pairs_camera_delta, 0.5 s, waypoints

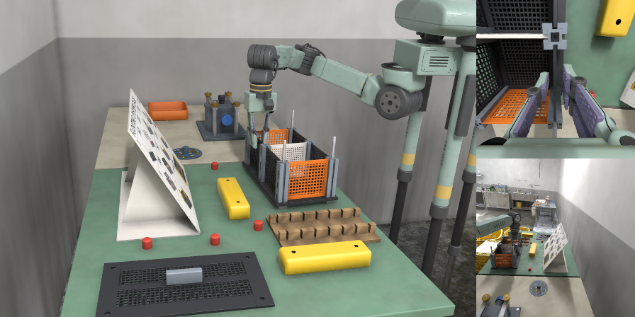R 61 -55 1350, -3 93 35, -96 8 -27, 20. Base. Camera 549, 2 -94 -35

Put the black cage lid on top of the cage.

position x=+3 y=-99 z=-37
